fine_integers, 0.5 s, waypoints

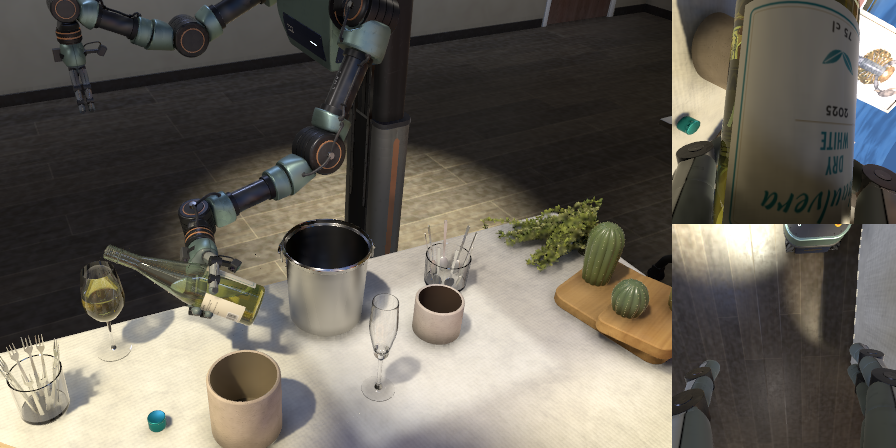R 658 -237 1044, 0 0 -100, 0 100 0, 126, tips 0 -75 146, 12 74 147, -12 74 147. L 596 573 938, 24 96 -12, -35 20 92, 42, tips 0 34 144, 12 -27 145, -12 -24 145. Camera 838 1494 1717, -40 -73 -55, -88 47 3
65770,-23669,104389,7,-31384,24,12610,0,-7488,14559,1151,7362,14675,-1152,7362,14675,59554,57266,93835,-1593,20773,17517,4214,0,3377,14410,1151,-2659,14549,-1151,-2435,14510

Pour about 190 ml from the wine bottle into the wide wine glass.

65673,-23662,104452,8,-31405,8,12610,0,-7487,14560,1152,7360,14675,-1151,7360,14675,55844,65592,99745,-3212,20678,17153,2698,0,1278,13916,1151,-1141,14146,-1151,-1247,14294
